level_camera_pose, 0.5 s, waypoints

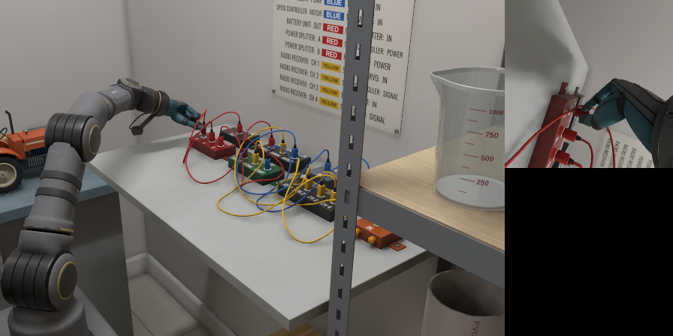R -133 459 1365, 81 57 -14, 22 -7 97, 0, tips 9 27 104, 14 43 105, 5 38 52. Base. Camera 511, 0 39 92, 100 0 0
R467615591581557486522493597000t500500500i500500500m500500500 B500500500

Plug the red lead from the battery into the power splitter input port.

R467613591581556485522494597000t504509498i501490496m500501501
